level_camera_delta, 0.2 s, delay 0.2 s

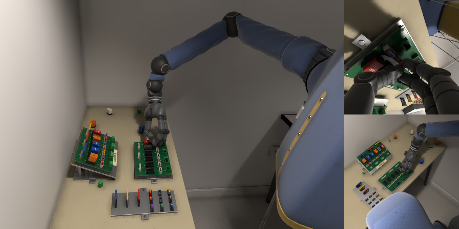R -24 693 1019, 9 82 -56, 82 -38 -42, 0, tips 0 -6 175, 15 10 177, -15 3 176. Base. Camera 748, 3 47 88, 100 -7 0

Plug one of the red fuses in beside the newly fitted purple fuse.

R497504500496500500500t500517491i500480491m500488494 B500500500
